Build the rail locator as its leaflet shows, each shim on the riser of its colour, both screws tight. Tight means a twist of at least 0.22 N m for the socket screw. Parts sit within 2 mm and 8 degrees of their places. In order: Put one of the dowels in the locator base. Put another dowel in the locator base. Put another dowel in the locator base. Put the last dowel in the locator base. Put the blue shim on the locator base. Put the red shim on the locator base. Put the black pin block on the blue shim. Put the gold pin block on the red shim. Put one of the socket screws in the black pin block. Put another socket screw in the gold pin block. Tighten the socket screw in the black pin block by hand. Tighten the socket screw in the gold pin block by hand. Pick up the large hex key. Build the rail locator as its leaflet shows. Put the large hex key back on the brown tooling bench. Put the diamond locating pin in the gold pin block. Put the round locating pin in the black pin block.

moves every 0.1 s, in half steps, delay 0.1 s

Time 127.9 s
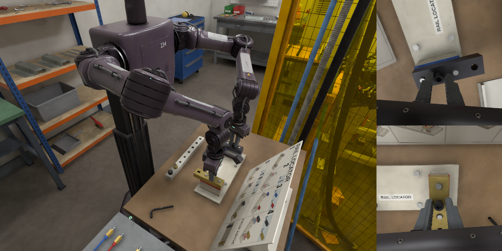C537 R525668385500600500462500408021e476552353 L555668434500600500431500572021e563573503

R498498500500392500500e502502502 L498498500500392500500e499500494
R498498500500392498500e498508498 L498498502500392500500e501496496
R496500499500394498500e498506498 L498498502500394500500
R498500500500394500500e504502503 L498498502500394500500e499500494
R498498502500394500500e504504503 L498500500500394502500
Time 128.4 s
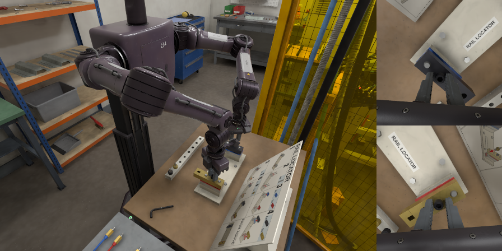C537 R525668385500600500567500426021e476552353 L555667434500600500405500469021e563573503

R498498502500402500500e504500503 L498500500500402502500e499508496
R498498500500418500500e504502503 L498500502500418500500
R498498500500454498500 L498498502500454500500
R498500502500486498500 L498498502500486500500
hold
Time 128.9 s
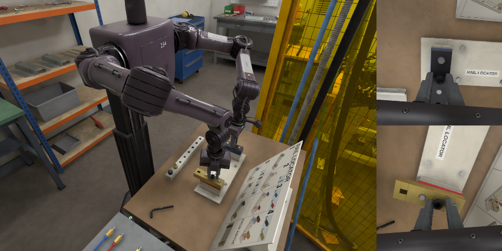C537 R525668386500600500599500485021e476551353 L555668434500600500446499416021e563575503

R498498500
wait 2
L496498499
hold
L496498499
hold
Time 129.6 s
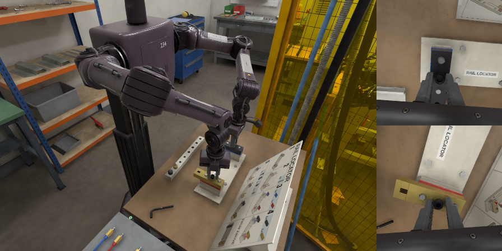C537 R525668386500600500599500485021e476551353 L555668434500600500446499416021e563575503

hold
R498498502500500500479 L498500500500500500480
hold
L498498502
L498498502
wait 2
